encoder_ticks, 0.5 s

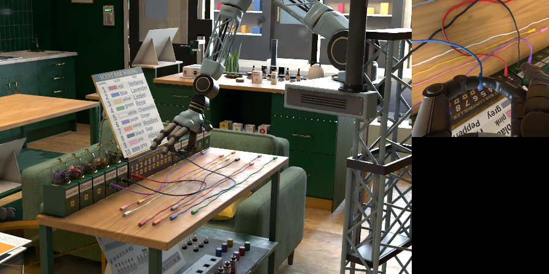R joints 3 55 28 120 -8 -5 -69, 591 313 984, 13 43 -89, -1 90 43, 3, tips 0 -14 158, 30 94 176, 0 12 160, -30 95 176. Torso joints 753. Base. Camera -1015 1937 1569, 65 -73 -22, -74 -67 2
2078,2675,2365,3415,1956,1986,1259,3,0,-14,158,30,94,176,0,12,160,-30,95,176,753,0,0,2048

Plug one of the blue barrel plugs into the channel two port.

2072,2817,2447,3248,1857,2110,1188,0,0,1,148,30,95,176,0,-13,143,-30,95,176,753,0,0,2048
